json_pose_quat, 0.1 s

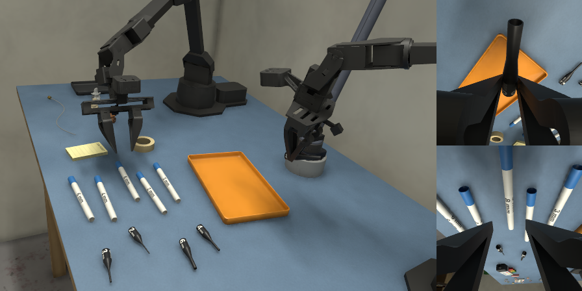R 443 -125 877, 4 50 -87, -100 8 1, 32. L 210 139 954, 7 -19 -98, 91 41 -2, 13. Camera 719 596 1288, -53 -72 -45, -84 53 12
{"right": {"position": [0.443, -0.125, 0.877], "rotation": [0.189, -0.653, 0.711, 0.177], "gripper": 0.032}, "left": {"position": [0.210, 0.139, 0.954], "rotation": [0.081, 0.537, 0.837, -0.062], "gripper": 0.013}}

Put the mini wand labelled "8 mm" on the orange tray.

{"right": {"position": [0.444, -0.122, 0.874], "rotation": [0.193, -0.654, 0.710, 0.175]}, "left": {"rotation": [0.081, 0.538, 0.837, -0.062], "gripper": 0.003}}
